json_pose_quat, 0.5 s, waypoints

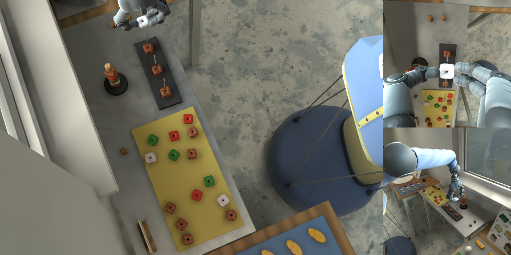R 760 -349 206, 1 0 -100, -98 -22 0, 28, tips 0 -26 158, 15 25 160, -15 24 160. Base. Camera 717 325 1342, -4 -28 -96, -99 15 0
{"arm": {"position": [0.760, -0.349, 0.206], "rotation": [0.001, -0.781, 0.625, -0.003], "gripper": 0.028, "thumb": [0.000, -0.026, 0.158], "index": [0.015, 0.025, 0.160], "middle": [-0.015, 0.024, 0.160]}, "base": [0.000, 0.000, 0.000]}

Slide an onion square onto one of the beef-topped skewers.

{"arm": {"position": [0.760, -0.350, 0.106], "rotation": [0.000, -0.778, 0.628, -0.003], "gripper": 0.013, "thumb": [0.000, -0.023, 0.157], "index": [0.015, 0.022, 0.159], "middle": [-0.015, 0.022, 0.159]}}
